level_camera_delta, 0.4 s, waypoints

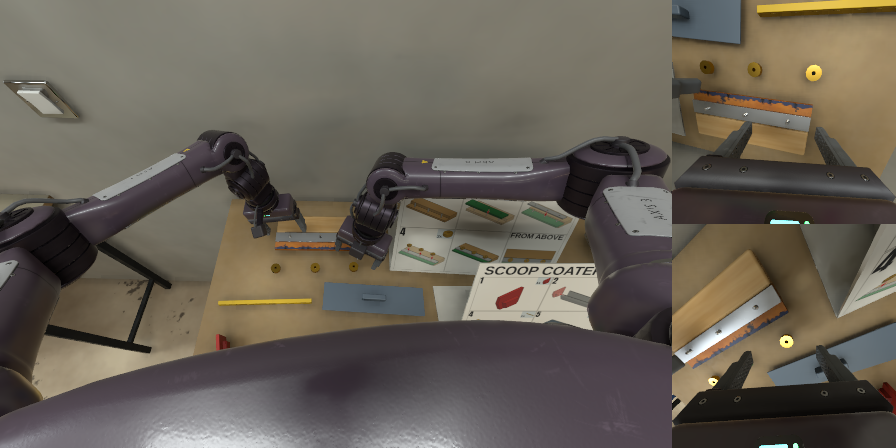R 53 665 289, -11 99 0, 89 10 -45, 90. L -133 660 363, 21 98 -1, -98 21 1, 90. Base. Head -8 60. Camera 1584, 0 87 50, 100 0 0

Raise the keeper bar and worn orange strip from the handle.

R499498513487602504500 L500500500 B500500500 E499500
